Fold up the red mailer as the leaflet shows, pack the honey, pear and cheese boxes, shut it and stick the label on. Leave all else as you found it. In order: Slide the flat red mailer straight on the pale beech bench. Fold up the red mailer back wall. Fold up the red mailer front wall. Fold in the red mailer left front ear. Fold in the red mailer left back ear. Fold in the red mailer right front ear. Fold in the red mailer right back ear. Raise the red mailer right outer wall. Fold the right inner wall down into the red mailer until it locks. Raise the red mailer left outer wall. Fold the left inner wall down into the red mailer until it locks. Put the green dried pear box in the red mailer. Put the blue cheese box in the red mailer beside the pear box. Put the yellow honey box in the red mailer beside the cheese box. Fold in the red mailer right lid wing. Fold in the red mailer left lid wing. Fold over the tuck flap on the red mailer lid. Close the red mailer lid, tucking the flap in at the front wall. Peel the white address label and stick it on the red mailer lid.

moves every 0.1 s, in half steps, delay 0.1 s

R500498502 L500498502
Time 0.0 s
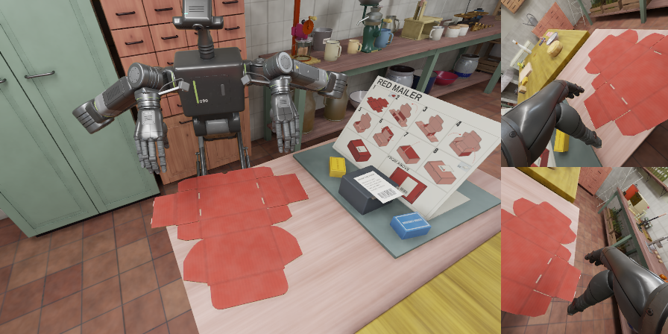C538 R435608401500600500514500401096t515488623i521606624m504606625r487607622l472604602e365596447 L521612426500600500486500599096t515512623i521394624m504394625r487393622l472396602e577595492

R500490504e496486504 L498490504
R498474504498500500500e491460510 L498474504498500500500e490502495
R498452506e491436518 L498454506e482498493
R498442506e493426520 L500444506e478490493
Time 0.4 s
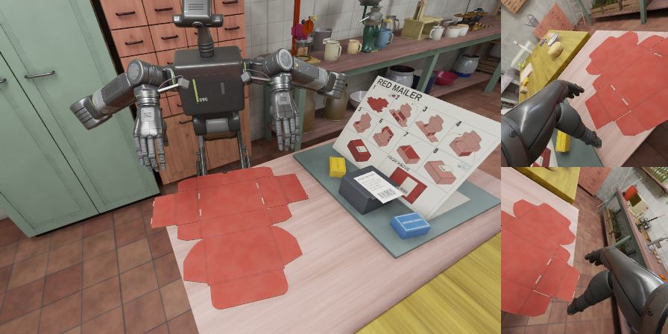C538 R435605401500600499514500401096t515488623i521606624m504606625r487607622l472604602e365593448 L521609426500600500486500599096t515512623i521394624m504394625r487393622l472396602e577595491

R500442504e497428518 L500442504e480478495
R498456500e499440516 L500454500e482478497
R500460500e499446514 L498460498e482476499
R500458498e499444514 L500458498e482478501
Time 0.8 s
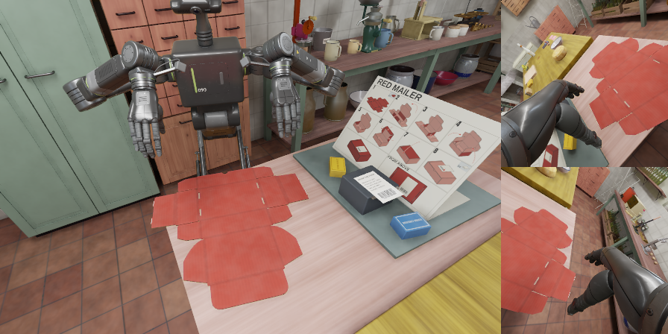C538 R435594401500600500514500401096t515488623i521606624m504606625r487607622l472604602e364579452 L521598426500600500486500599096t515512623i521394624m504394625r487393622l472396602e573591491

R500462500e499446514 L500462500e482480501
R500476500e497454514 L500476500e484488503
R498494500502500500500e498476508 L498492500502500500500e486504499
Le490510495
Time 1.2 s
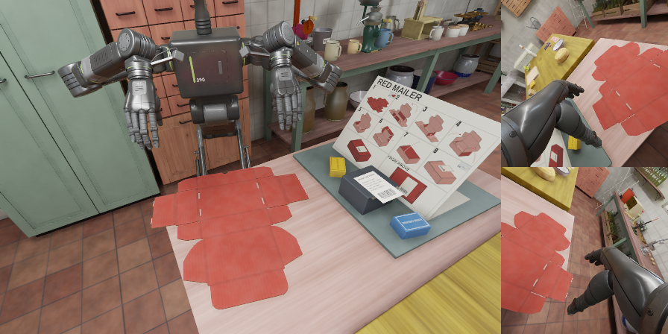C538 R436588401500600500514500401096t515488623i521606624m504606625r487607622l472604602e363568455 L521592426500600500486500599096t515512623i521394624m504394625r487393622l472396602e570587491

hold
hold
hold
hold
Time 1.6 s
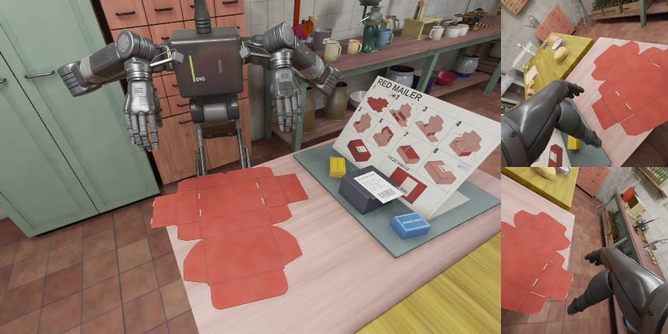C538 R435589400500600501514501401096t515488623i521606624m504606625r487607622l472604602e363567455 L521593425499600501486499599096t515512623i521394624m504394625r487393622l472396602e568589490

B502496505
B509486517
B517473532
B524461546
